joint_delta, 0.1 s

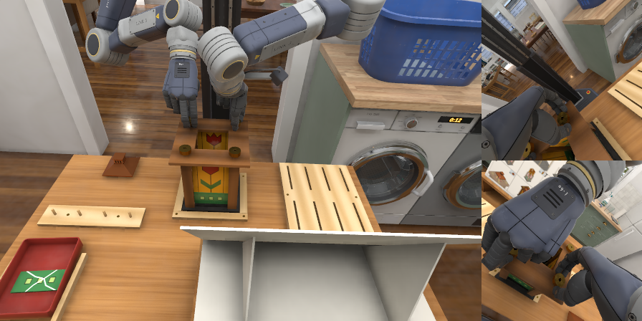R joints 45 26 -95 117 -4 -91 54, 395 -52 190, 1 1 -100, 100 3 1, 23, tips 13 26 125, 24 64 125, 7 63 125, -10 43 56, -22 42 51. L joints 12 73 -94 67 103 -104 -130, 395 59 189, 0 0 -100, 99 -14 0, 23, tips 16 -29 124, 23 -66 125, 7 -67 125, -10 -43 56, -22 -42 51. Torso joints 756. Base. Camera 973 46 577, -74 4 -67, 0 100 6

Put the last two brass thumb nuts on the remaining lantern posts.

R567546456509592579398507t501497500i500505500m500505500r500499501l500500501 L538487512512520541594503t500501500i500497500m500498500r500500500l501500500 B500500500
